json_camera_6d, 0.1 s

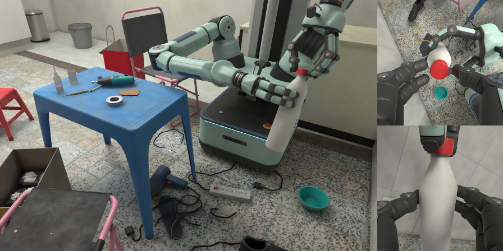R 322 -82 810, 71 39 -59, -65 5 -76, 50, tips 0 -42 176, 15 31 177, -15 31 177. L 348 -172 791, -27 92 28, -60 -39 70, 43, tips 0 33 177, 15 -32 178, -15 -32 178. Camera 1011, 2 -84 -54
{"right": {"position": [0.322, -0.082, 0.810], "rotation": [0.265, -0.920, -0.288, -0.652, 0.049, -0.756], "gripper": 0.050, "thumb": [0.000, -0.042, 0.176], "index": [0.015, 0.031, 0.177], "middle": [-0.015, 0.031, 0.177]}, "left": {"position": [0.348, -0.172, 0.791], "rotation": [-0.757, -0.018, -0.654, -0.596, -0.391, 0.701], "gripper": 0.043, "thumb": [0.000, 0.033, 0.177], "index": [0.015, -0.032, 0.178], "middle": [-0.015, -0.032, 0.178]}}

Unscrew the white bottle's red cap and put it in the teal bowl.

{"right": {"position": [0.322, -0.082, 0.810], "rotation": [0.265, -0.920, -0.288, -0.652, 0.049, -0.756], "gripper": 0.036, "thumb": [0.000, -0.008, 0.165], "index": [0.015, 0.004, 0.167], "middle": [-0.015, 0.005, 0.169]}, "left": {"position": [0.349, -0.171, 0.790], "rotation": [-0.920, -0.154, -0.360, -0.286, -0.363, 0.887], "gripper": 0.043, "thumb": [0.000, 0.033, 0.177], "index": [0.015, -0.032, 0.178], "middle": [-0.015, -0.032, 0.178]}}
